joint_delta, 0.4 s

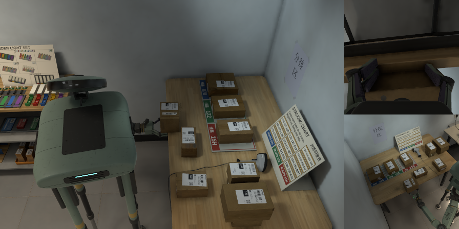R joints -32 66 123 117 138 -17 -5, 455 -440 -16, -18 -98 4, 98 -18 10, 109. Torso joints 586. Base. Camera -934 -173 1438, 71 -16 -69, -22 -97 -1

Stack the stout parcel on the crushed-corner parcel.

R476526516519498483497500 B500500500
